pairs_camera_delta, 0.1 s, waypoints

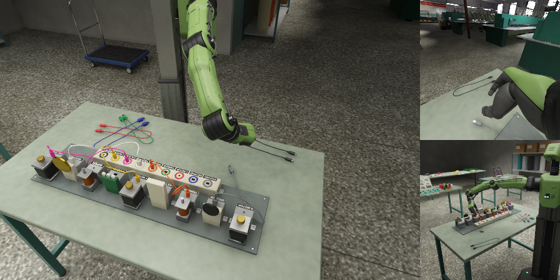R 96 -2 897, -12 35 93, 97 -16 18, 17, tips 15 24 124, 15 69 125, 7 43 74, -10 40 66. Base. Camera 796, -1 -75 -66

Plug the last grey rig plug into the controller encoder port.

position x=+0 y=+15 z=+13 rotation rx=+0.3 ry=-0.1 rz=-0.1 grip=+1 thumb thumb_x=+0 thumb_y=+0 thumb_z=+0 index index_x=+0 index_y=+0 index_z=+0 middle middle_x=+0 middle_y=+0 middle_z=-1 ring ring_x=+0 ring_y=+0 ring_z=-1 | base forward=+0 left=+0 turn_left=+0.0
